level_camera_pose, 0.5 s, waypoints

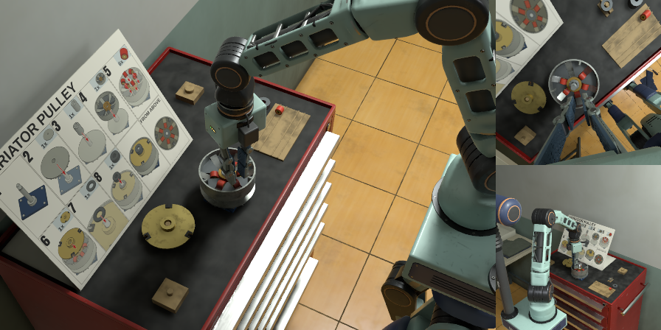R -24 981 764, 0 100 0, 82 0 57, 17. Base. Camera 1085, 0 78 62, 100 0 0
R494745441500600500582500557017 B500500500

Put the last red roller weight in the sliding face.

R502740464499600500571501571025 B500499500
